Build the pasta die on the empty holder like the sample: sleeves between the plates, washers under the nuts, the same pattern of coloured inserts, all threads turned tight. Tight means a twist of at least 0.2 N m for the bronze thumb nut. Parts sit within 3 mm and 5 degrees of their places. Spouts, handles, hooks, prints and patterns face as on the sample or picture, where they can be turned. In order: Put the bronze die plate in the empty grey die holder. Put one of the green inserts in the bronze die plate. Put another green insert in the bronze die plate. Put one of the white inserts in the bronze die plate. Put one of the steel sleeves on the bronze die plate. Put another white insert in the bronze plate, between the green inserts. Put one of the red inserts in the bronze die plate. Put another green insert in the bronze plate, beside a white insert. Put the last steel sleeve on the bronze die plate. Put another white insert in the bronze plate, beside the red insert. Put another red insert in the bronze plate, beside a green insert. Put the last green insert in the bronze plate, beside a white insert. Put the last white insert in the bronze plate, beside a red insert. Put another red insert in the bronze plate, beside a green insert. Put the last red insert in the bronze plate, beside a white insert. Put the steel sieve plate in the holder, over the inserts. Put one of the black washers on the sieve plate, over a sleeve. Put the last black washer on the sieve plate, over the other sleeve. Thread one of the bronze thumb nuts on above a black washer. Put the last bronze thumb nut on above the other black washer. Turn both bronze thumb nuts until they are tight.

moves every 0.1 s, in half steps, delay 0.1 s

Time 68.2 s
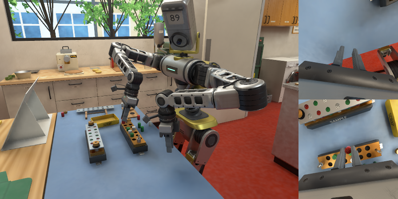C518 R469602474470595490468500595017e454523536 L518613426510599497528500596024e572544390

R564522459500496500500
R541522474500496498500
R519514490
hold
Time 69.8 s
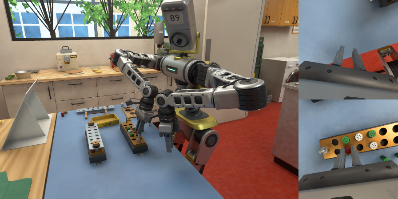C518 R482616466471595489464500593021e459531524 L518613426510599497528500596024e572544390

R500488500
R500476500
R500468500
R501464506500502498500
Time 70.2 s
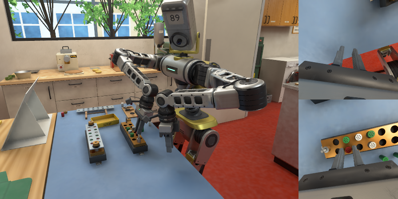C518 R482613467471595489465500593024e459528525 L518613426510599497528500596024e572544390

R505470532502506490500
R514482558506512483500
R517494580507518479500
R519502588507520477500
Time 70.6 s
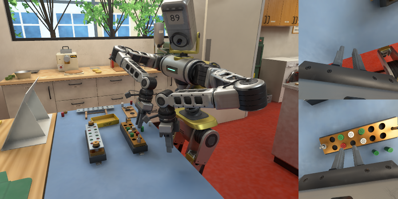C518 R484607476479597493471500596024e454526534 L518613426510599497528500596024e572544390

R521512591506520475500
R522518587506518475500e472514572
R516524565504512480500
R510526537503508488500
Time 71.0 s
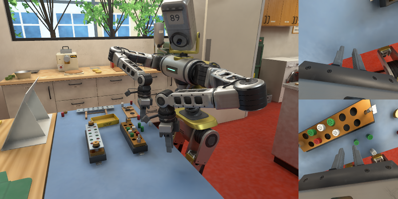C518 R489610495496600499485501599024e448529549 L518613426510599497528500596024e572544390

R505518515
R501506504
hold
hold
